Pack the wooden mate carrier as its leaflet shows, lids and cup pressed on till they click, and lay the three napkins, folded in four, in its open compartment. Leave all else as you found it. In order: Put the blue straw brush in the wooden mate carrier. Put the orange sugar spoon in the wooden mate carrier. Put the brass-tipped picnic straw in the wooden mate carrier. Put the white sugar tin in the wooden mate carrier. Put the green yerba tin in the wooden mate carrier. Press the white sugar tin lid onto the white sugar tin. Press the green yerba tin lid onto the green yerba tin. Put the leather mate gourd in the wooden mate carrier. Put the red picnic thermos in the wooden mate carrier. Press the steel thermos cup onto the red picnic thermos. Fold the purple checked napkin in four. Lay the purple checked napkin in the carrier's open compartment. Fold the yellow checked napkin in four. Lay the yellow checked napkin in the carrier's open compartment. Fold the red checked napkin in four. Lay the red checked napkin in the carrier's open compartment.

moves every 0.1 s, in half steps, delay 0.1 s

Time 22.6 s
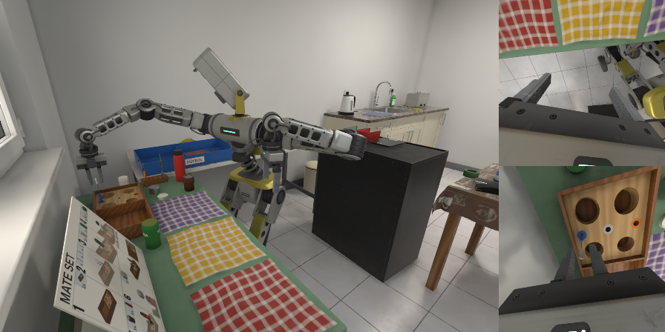C520 R328615499500600500585500552028e375539550 L519592443500600500480500598110e587559448

R500462500
R502452502
R506448515
R511454532
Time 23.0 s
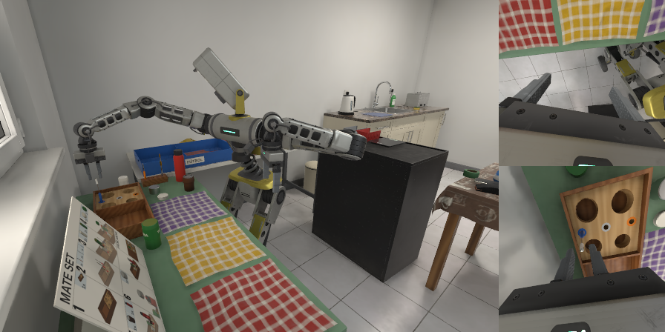C520 R328608499500600500585500552028e376536551 L519592443500600500480500598110e587559448

R517474558
R523494577
R528504588
R529506590e506498605
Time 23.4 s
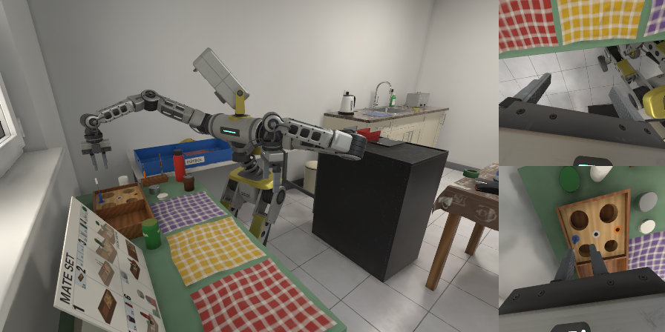C520 R332602511500600500585500552028e377530564 L519592443500600500480500598110e587559448

R531506591
R531508593
R529506592
R528506588
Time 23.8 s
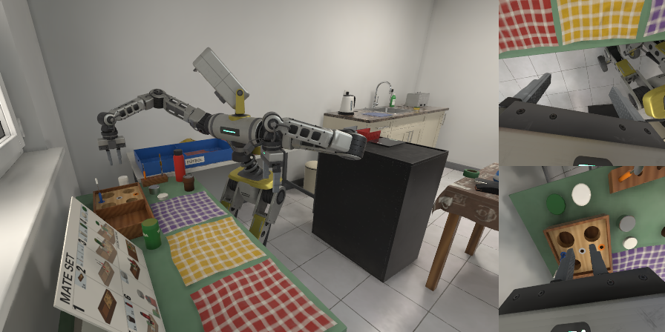C520 R338603530500600500585500552028e380531587 L519592443500600500480500598110e587559448

R524506575e520564587
R520506558e517566568
R516504549e520532548
R515502553e530482536
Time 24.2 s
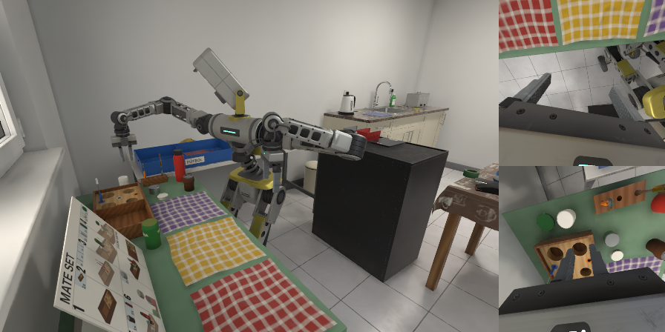C520 R344604547500600499585501552028e385544608 L519592443500600500480500598110e587559448

R519502566e545448534
R524506575e555440534
R522514571
R518524558
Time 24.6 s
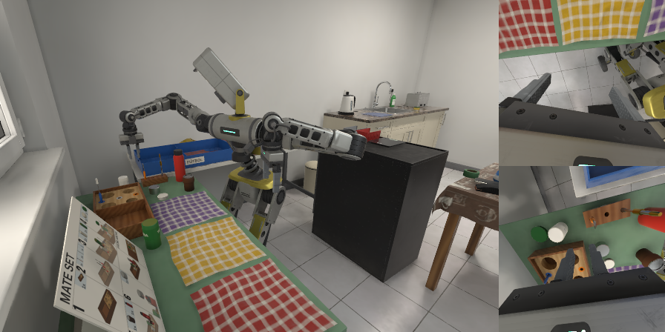C520 R349606561500600500585500552028e396533615 L519592443500600500480500598110e587559448

R512536537
R507546519
R503552509
R502554502
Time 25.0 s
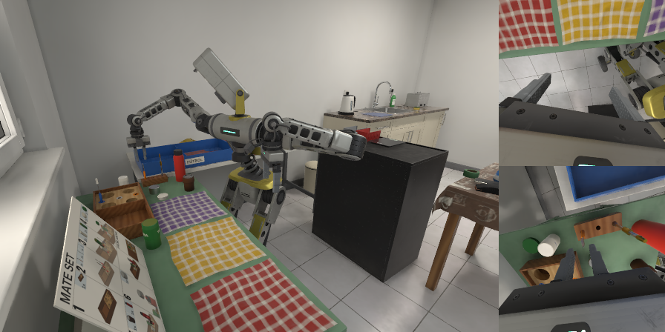C520 R351614568500600500585500552028e397533616 L519592443500600500480500598110e587559448

R500554500
R500552500
R500552500
R498548500
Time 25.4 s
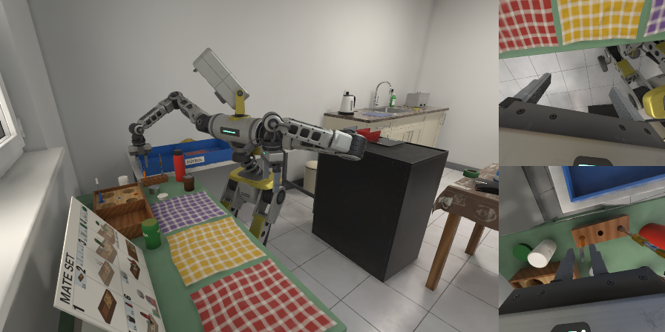C520 R351624568500600500585500552028e394536615 L519592443500600500480500598110e587559448

R500538500
R500526500
R500512500
hold
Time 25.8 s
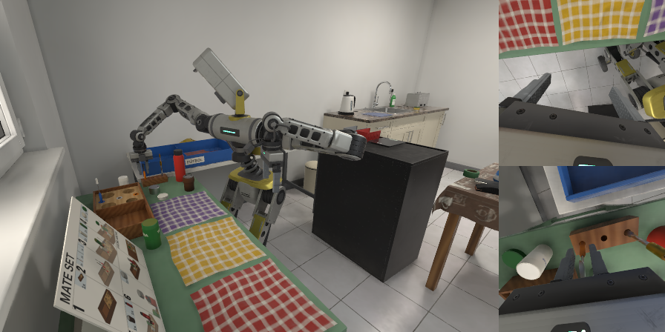C520 R351633568500600500585500552028e392540614 L519592443500600500480501598110e587559448

hold
R500500500500500500497
hold
R500500500500500500497
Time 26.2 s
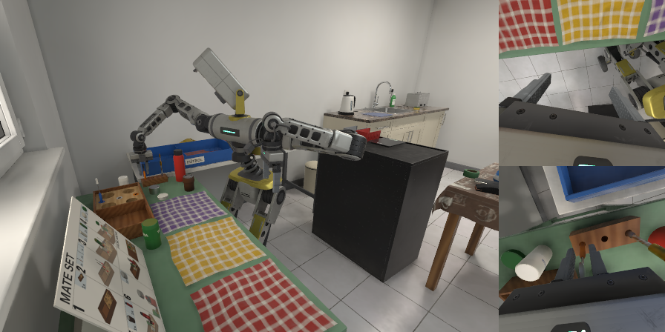C520 R351633568500600500585500552025e391540614 L519592443500600500480501598110e587559448

hold
R500500500500500500497
hold
R500500500500500500497
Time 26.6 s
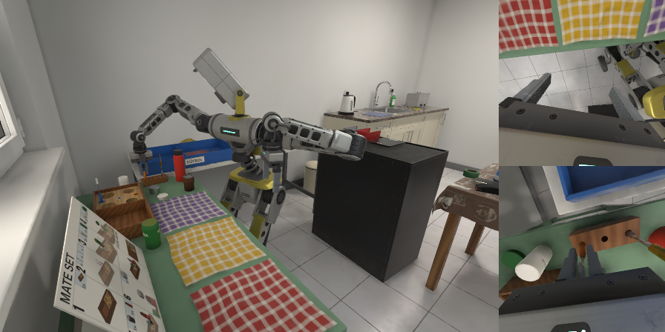C520 R351633568500600500585500552019e391540614 L519592443500600500480500598110e587559448

hold
R500500500500500500497
hold
R500500500500500500497
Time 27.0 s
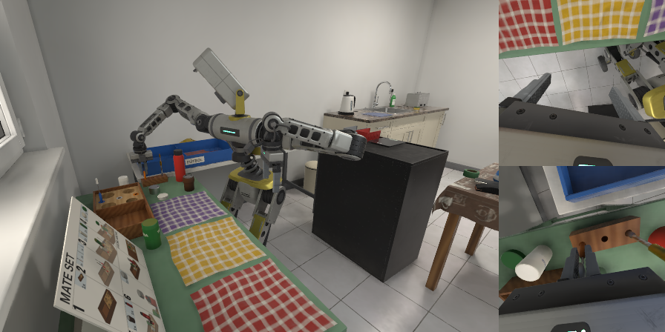C520 R351633568500600500585500552013e391540614 L519592443500600500480501598110e587559448

hold
R500500500500500500497
hold
hold
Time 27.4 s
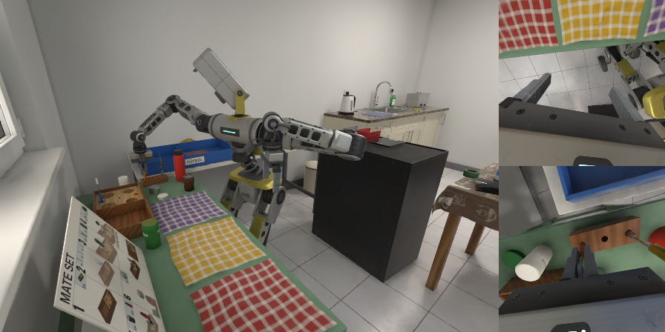C520 R351633568500600500585500552010e391540614 L519592443500600500480501598110e587559448

hold
R500490500
R500478500
R500468500
R500464500
R500462500
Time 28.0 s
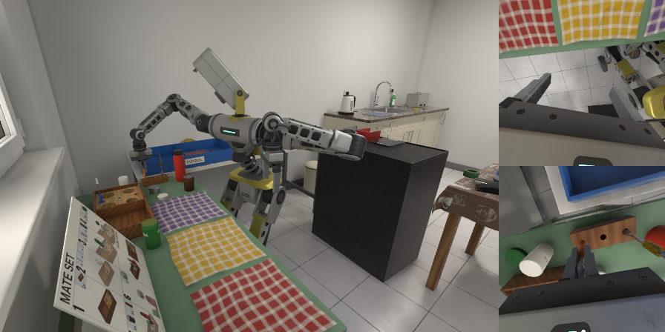C520 R351629568500600500585500552010e393538615 L519592443500600500480501598110e587559448

R500460500
R500462498
R501464494
R503468482
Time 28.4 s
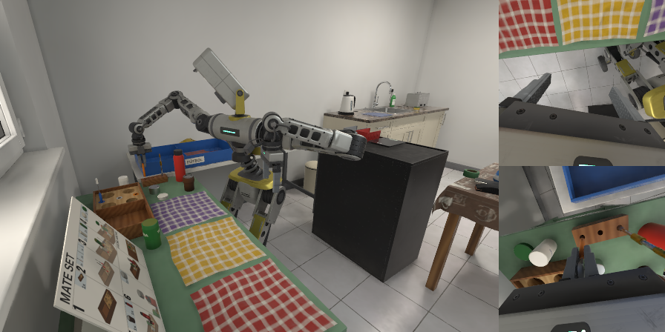C520 R351620568500600500585500552010e396533616 L519592443500600500480501598110e587559448

R505472470
R510482453e483522495
R513490435
R515496423
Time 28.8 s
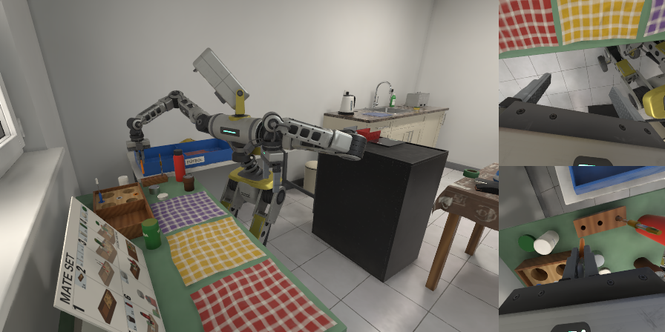C520 R353614560500600500585500552010e392537614 L519592443500600499480501598110e587559448

R516498420
R512500431
R509502447
R506500454e474652465
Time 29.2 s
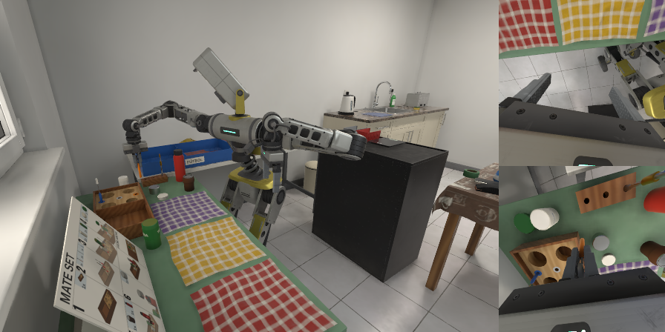C520 R355614546500600501585500552010e385550611 L519592442500600500480500598110e587559448

R507500448e479646446
R512500429e475604421
R515500421e475558421
R513498425e476524427
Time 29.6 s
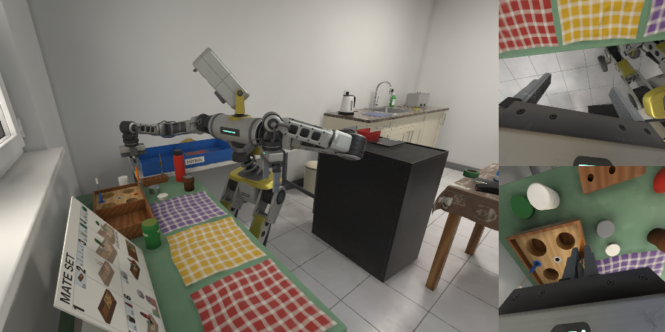C520 R358614532500600500586500552010e379581595 L519592443500600499480501598110e587559448

R510504439e483508446
R508512455e488500463
R505518470e493496481
R503526484e498496498
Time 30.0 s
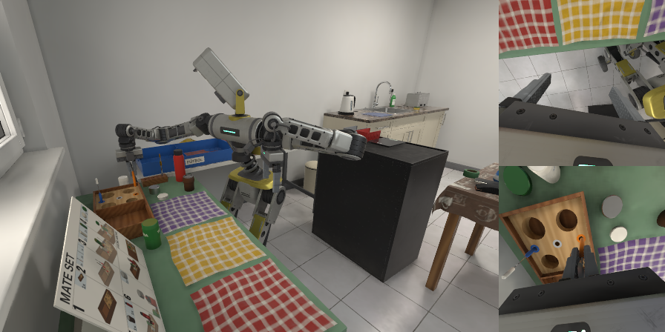C520 R359616520500600501585500552010e376582586 L519592443500600499480501598110e587559448

R501528494
R500526500
R500518500
R500508500
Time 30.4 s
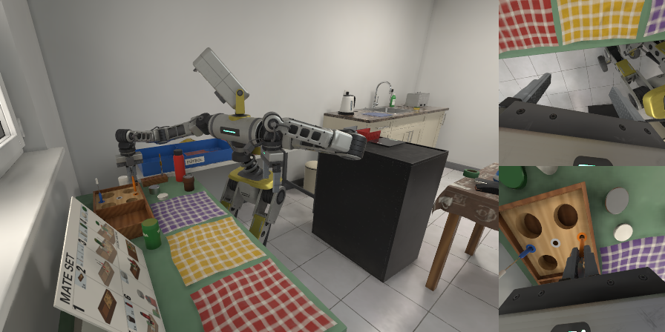C520 R360621518500600500585500552010e376582586 L519592443500600500480501598110e587559448

hold
hold
R500510500
R500520500
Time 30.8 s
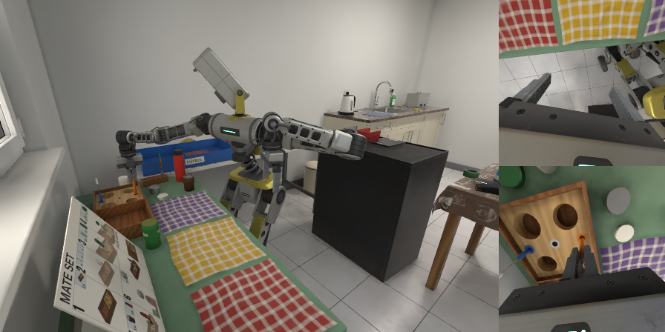C520 R360622518500600500585500552010e376582587 L519592443500600500480500598110e587559448

R500526500
R500526500
R500526500
R500526500
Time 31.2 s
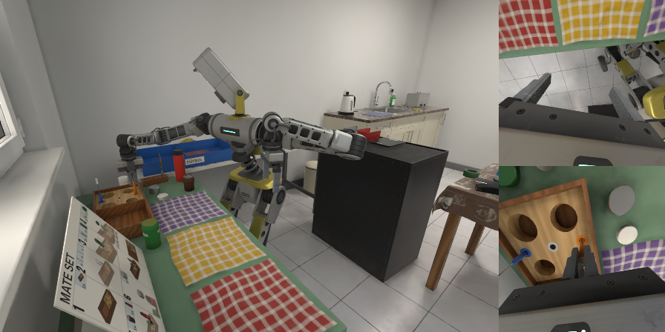C520 R360627518500600500585500552010e377584587 L519592443500600500480500598110e587559448

R500524500
R500520500
R500512500
hold
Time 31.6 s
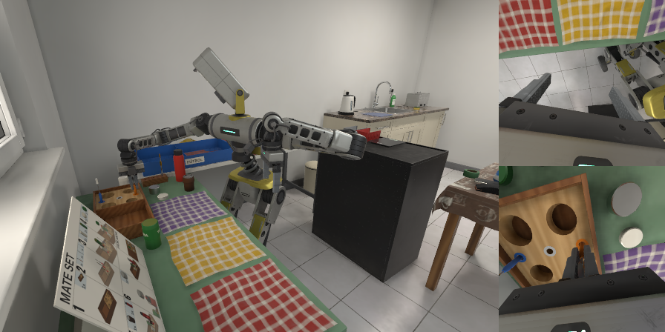C520 R360632518500600500585500552010e377585588 L519592443500600500480501598110e587559448

hold
hold
R500500500500500500518
hold
hold
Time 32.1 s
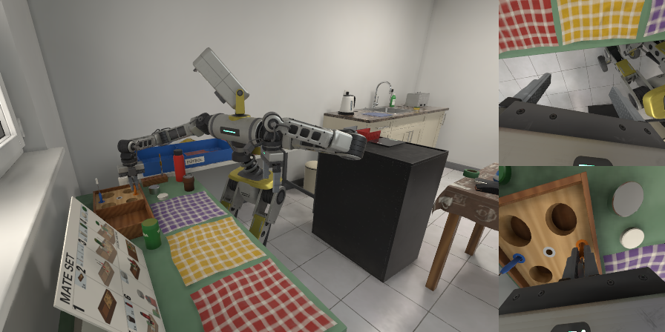C520 R360632518500600500585500552027e377585588 L519592443500600500480501598110e587559448

hold
hold
hold
hold
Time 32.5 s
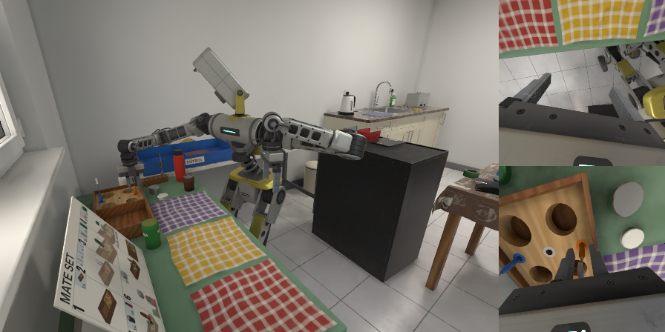C520 R360632518500600500585500552028e377585588 L519592443500600500480501598110e587559448

hold
hold
hold
R500490500
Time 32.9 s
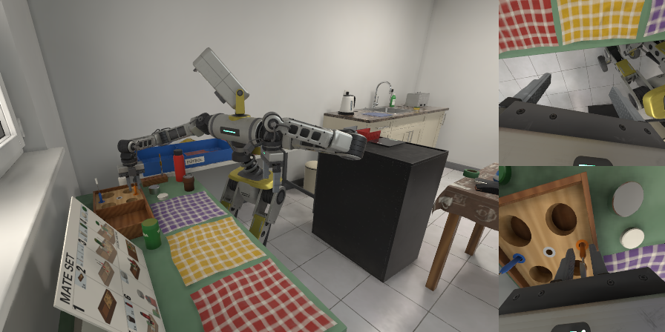C520 R360632518500600500585500552028e377585588 L519592443500600500480501598110e587559448

R500478500
R500462500
R500450500
R500442500
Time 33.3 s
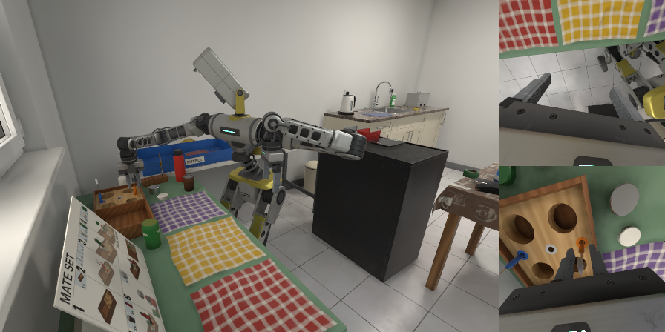C520 R360626518500600500585500552028e376583587 L519592443500600500480501598110e587559448

R500438500
R500436500e490472496
R502436502e489460496
R503442517e494458513
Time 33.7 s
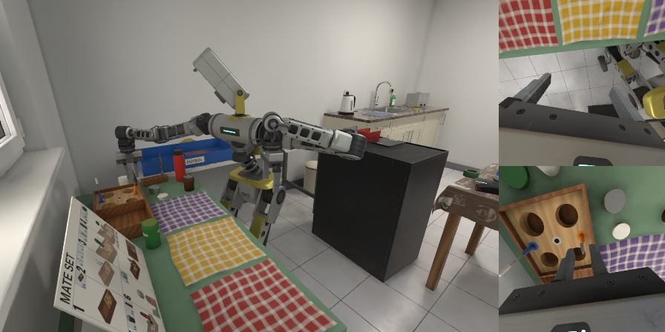C520 R360613518500600500585500552028e374577586 L519592443500600500480500598110e587559448

R504450533
R509466556
R513480577
R515486590
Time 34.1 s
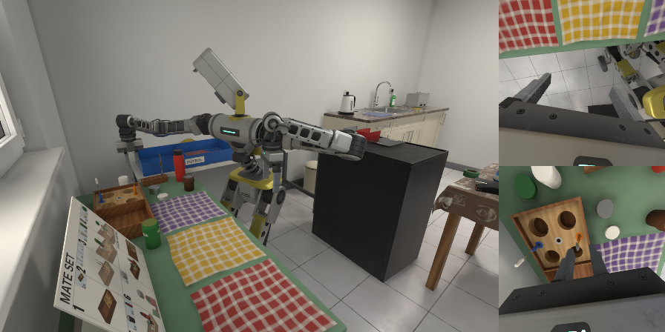C520 R361604525500600500585500552028e375572592 L519592442500600500480500598110e587559448

R517488592
R517490592
R516490594
R516488594
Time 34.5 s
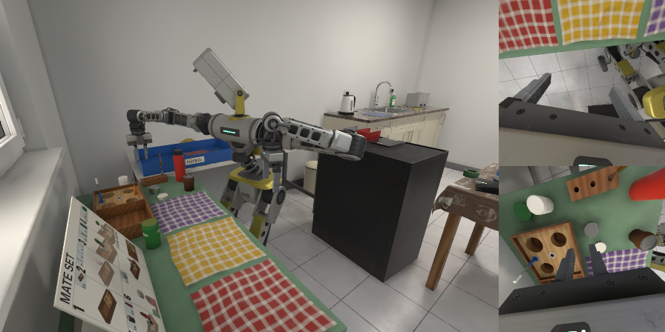C520 R365601548500600500585500552028e391551617 L519592443500600500480500598110e587559448

R516488594
R516488594
R515490592
R514496582
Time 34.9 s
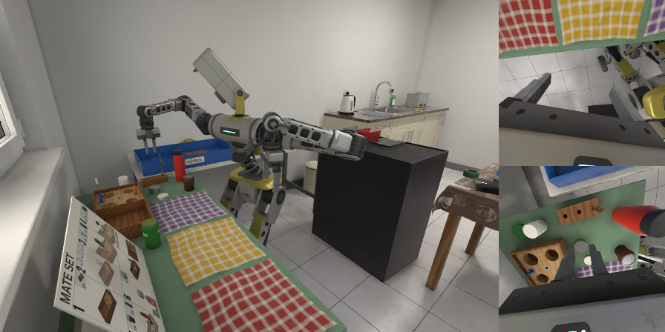C520 R368599565500600500585500552028e406540627 L519592443500600500480500598110e587559448

R513504569
R508522548
R503538529
R502548513e501508504
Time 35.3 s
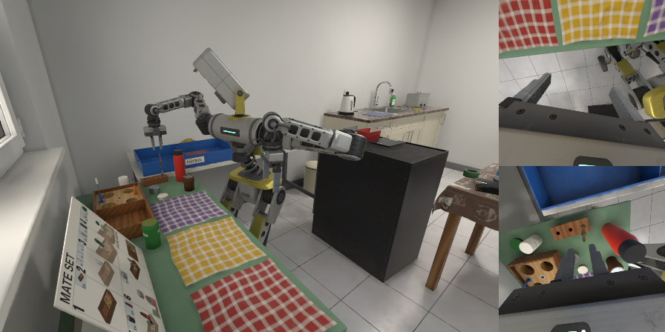C520 R371602581500600500585500552028e421536632 L519592443500600500480500598110e587559448

R501552504
R500552500
R498552500
R500550500
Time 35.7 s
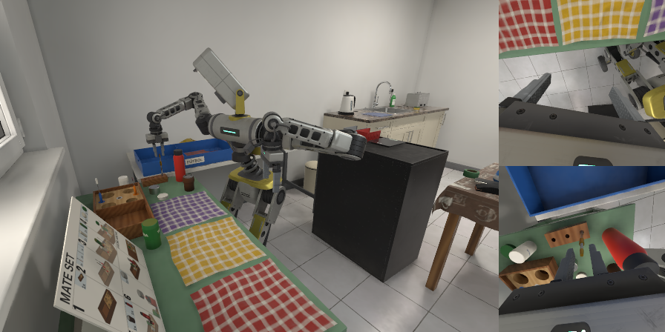C520 R371611582500600500585500552028e419537632 L519592443500600499480501598110e587559448

R500548500
R500538500
R500526500
R500512500
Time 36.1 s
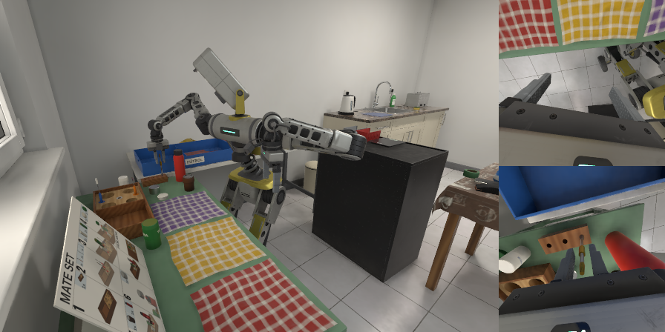C520 R371622582500600500585500552028e415538631 L519592443500600500480500598110e587559448

hold
hold
hold
R500500500500500500497
hold
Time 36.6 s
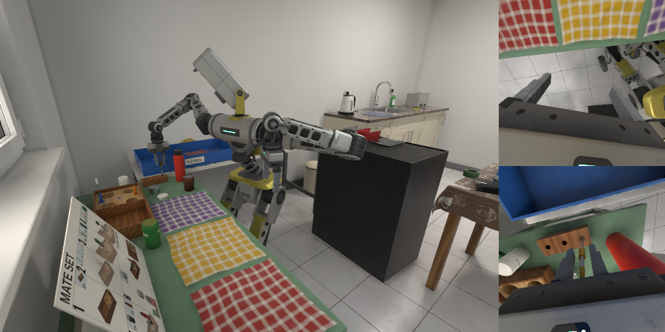C520 R371623582500600500585500552025e415538631 L519592443500600500480500598110e587559448

R500500500500500500497
hold
R500500500500500500497
hold
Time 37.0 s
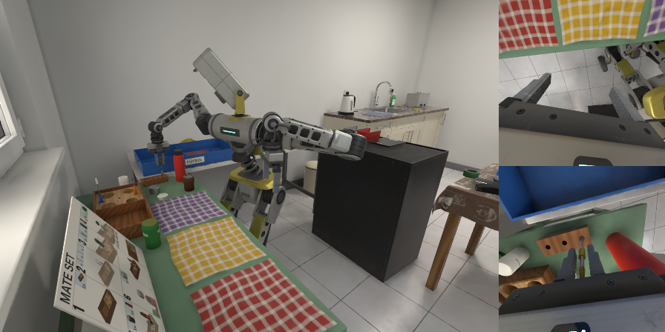C520 R371623582500600500585500552019e415538631 L519592443500600500480500598110e587559448

R500500500500500500497
hold
R500500500500500500497
hold
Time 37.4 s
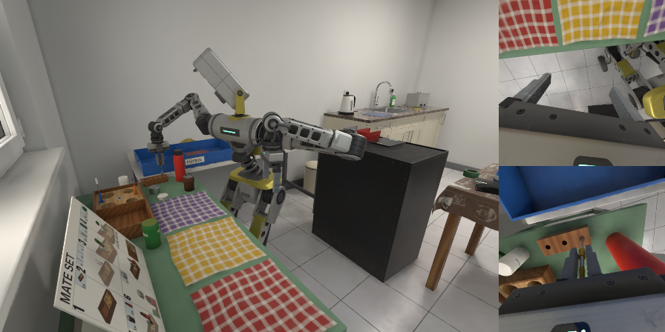C520 R371623582500600500585500552013e415538631 L519592443500600500480501598110e587559448

R500500500500500500497
hold
R500500500500500500497
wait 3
R500488500
R500478500
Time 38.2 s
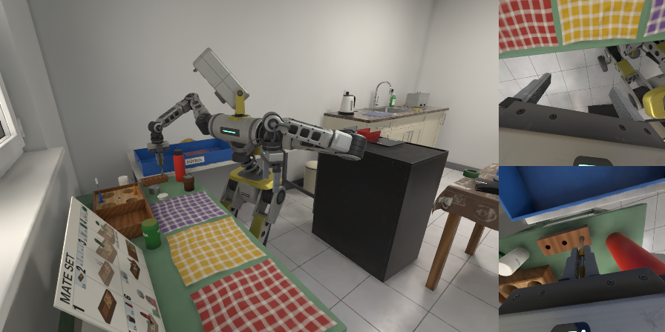C520 R371622582500600500585500552011e415538631 L519592443500600500480501598110e587559448

R500468500e513502506
R500464498
R500460500
R500460500
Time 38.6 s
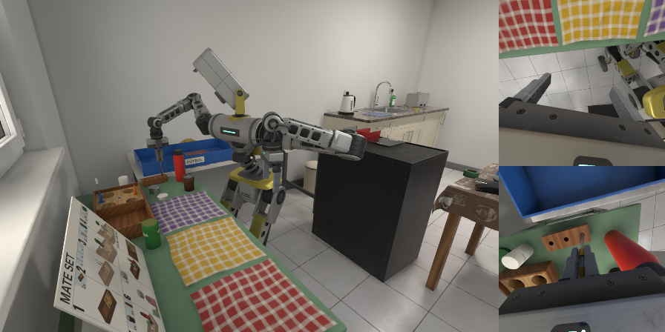C520 R371615582500600500585500552011e418538632 L519592443500600500480501598110e587559448

R498462498
R495464493
R491468482
R485474469
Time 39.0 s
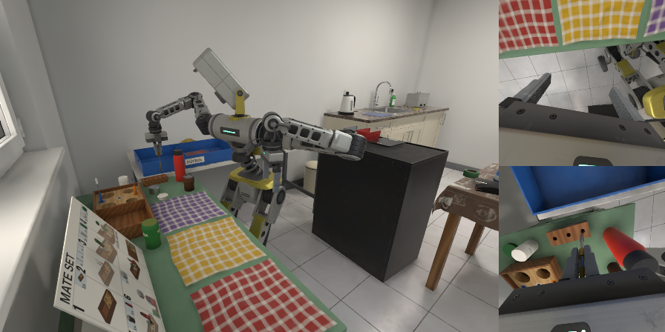C520 R370607580500600500585500552011e418537632 L519592443500600499480501598110e587559448

R474484451
R466492437
R462496428e421540466
R460498424
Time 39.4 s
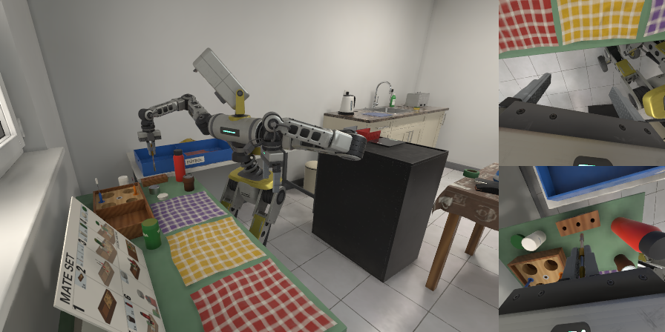C520 R363604567500600500585499552011e404542626 L519592443500600499480501598110e587559448

R461500422
R461500422
R461500420
R461500420
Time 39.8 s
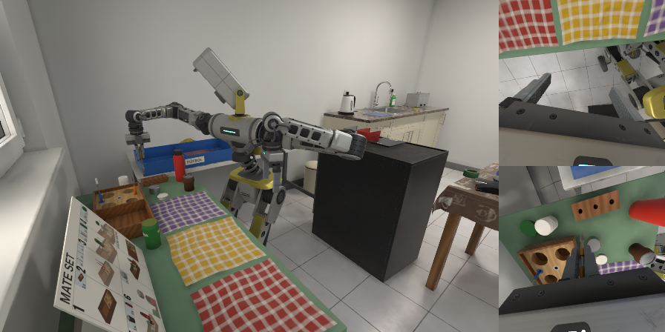C520 R356604553500600500585500552011e391551618 L519592443500600499480501598110e587559448

R461502422
R461500422
R468500426
R476502429
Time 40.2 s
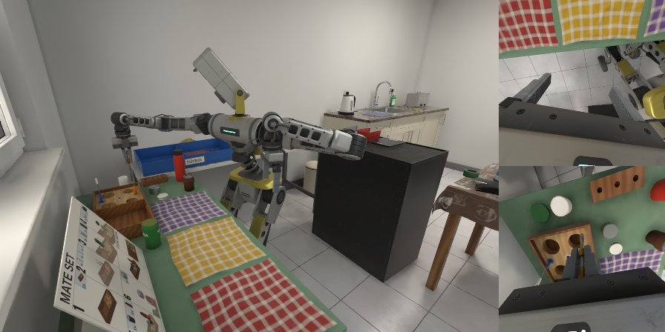C520 R347604534501600500585499552011e377570596 L519592443500600499480501598110e587559448

R486502431e478520429
R493502432e482504438
R497502435e485492445
R497504437e489492447
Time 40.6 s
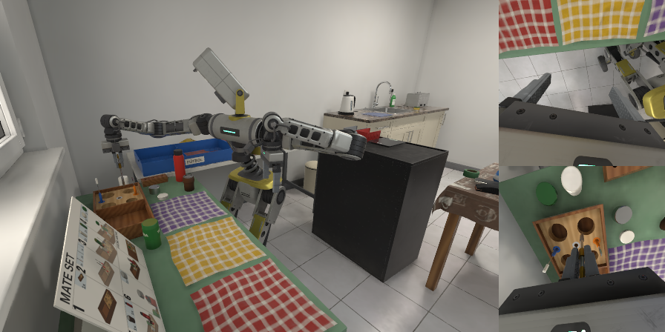C520 R344604521500600500585499552011e373572584 L519592443500600499480501598110e587559448

R497506445
R500512455
R501520472
R500526486
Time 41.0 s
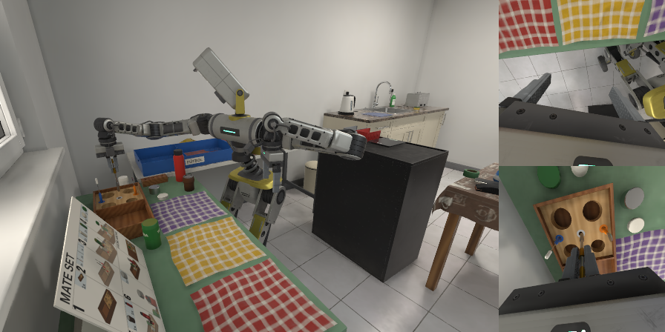C520 R344607509500600500585500552011e371573573 L519592442500600500480501598110e587559448

R499528496
R498522498
R500512500
hold
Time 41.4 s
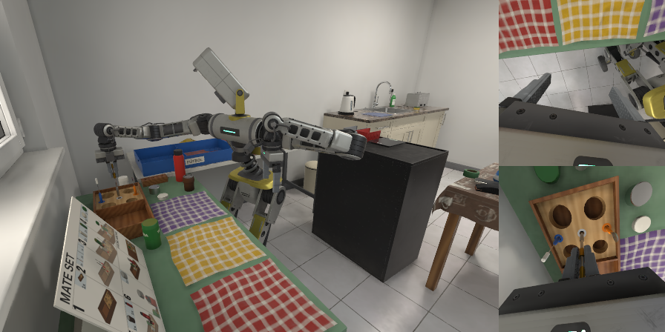C520 R344612509500600500585500552011e371574573 L519592443500600500480500598110e587559448

hold
hold
R500504502
R500510502
R500516502
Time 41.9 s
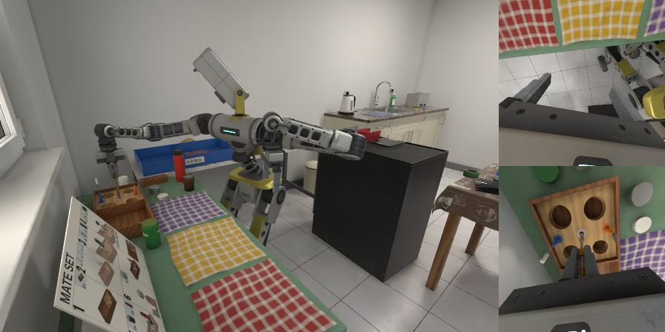C520 R344613509500600500585500552011e372574573 L519592443500600500480500598110e587559448

R500520500
R500524500
R500524500
R500522500
